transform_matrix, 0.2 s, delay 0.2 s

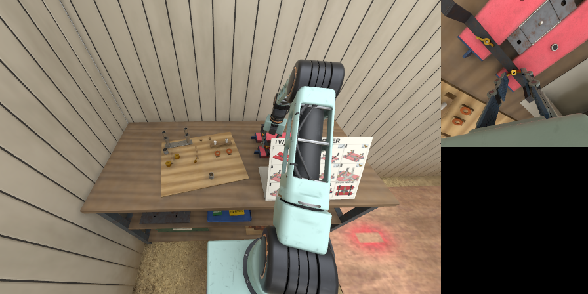R 594 -155 61, 0 0 -100, -43 -90 0, 35. Base. Head -2 48. Camera -2 132 728, 66 -2 -75, -3 -100 0
matrix: 0.902 -0.432 -0.002 0.594 -0.432 -0.902 0.001 -0.155 -0.002 0.000 -1.000 0.061; gripper: 0.035
base: 0.000 0.000 0.000
head: -0.033 0.845

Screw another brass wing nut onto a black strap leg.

matrix: 0.237 -0.971 -0.002 0.597 -0.971 -0.237 0.006 -0.152 -0.006 0.000 -1.000 0.059; gripper: 0.000
